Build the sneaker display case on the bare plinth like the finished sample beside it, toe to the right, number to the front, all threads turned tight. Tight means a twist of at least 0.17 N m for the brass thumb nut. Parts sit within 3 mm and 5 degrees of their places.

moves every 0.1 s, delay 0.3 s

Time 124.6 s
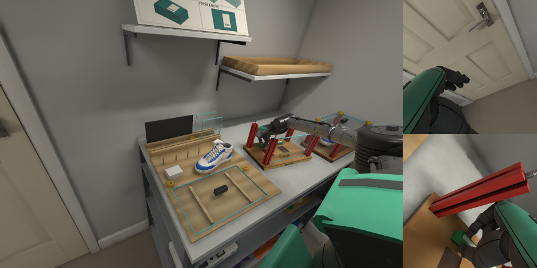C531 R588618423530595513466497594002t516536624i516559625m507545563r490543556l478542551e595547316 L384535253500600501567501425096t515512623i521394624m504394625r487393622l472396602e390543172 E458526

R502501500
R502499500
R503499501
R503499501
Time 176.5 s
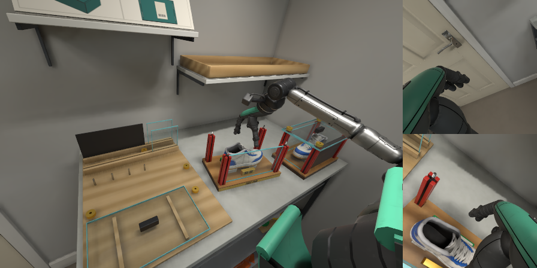C531 R550587385508599487461514591096t515488623i524605625m506606625r490540567l478538562e606552302 L384535253500600501567501425096t515512623i521394624m504394625r487393622l472396602e390543171 E458526

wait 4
R492499501t500507502i500498501m500499500
R482498503t500513502i500492501m500493500
R466497505t500517502i500488501m500488500
R454496508500500501500t500513500i500489500m500488500
R446494509t500510500i500491500m500488500
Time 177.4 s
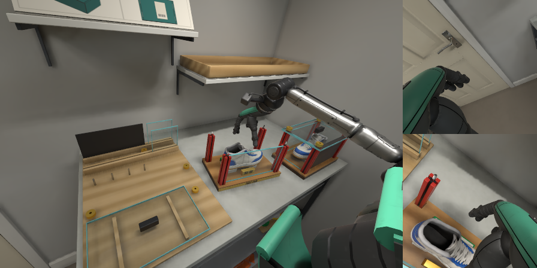C531 R548587385507599487461514591096t515490624i524603625m506606625r490540567l479539560e605551303 L384535253500600501567501425096t515512623i521394624m504394625r487393622l472396602e390543172 E458526

R443493510500499502500t500510500i500490500m500488500
R443493509500499503500t500513500i500490500m500488500
R442494507501498505500t500512500i500491500m500488500
R443495504501498506500t500510500i500490500m500488500
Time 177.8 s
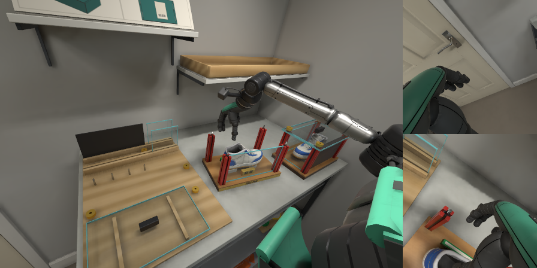C531 R530585388507599487461515591068t515507625i524589626m506591625r490540567l479539560e598546312 L384535253500600501567501425096t515512623i521394624m504394625r487393622l472396602e390543171 E458526

R443496501501497508500t500509500i500488500m500488500e473487518
R444498498501497509500t500509500i500487500m500488500e475489516 Le500500500
R444499495502497509500t500502499i500497499m500498499r500501499l500500499e475490514
R444502495501498508500t501508498i500496499m500496499r500501498l500500498e472493514
